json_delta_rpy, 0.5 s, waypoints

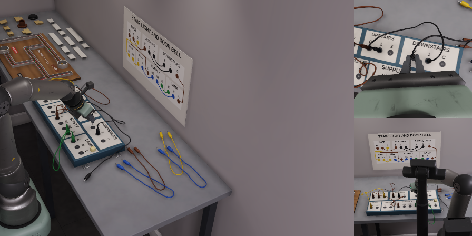R 413 160 87, 50 15 -85, 29 -96 0, 11. Base. Camera -151 -1177 1168, 49 64 -59, 83 -55 9

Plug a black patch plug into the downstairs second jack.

{"arm": {"position": {"x": 0.5, "y": -1.1, "z": -3.6}, "rotation": {"roll": 0.1, "pitch": -0.1, "yaw": 0.0}, "grip": 0.00}, "base": {"forward": 0.0, "left": -0.1, "turn_left": 0.0}}
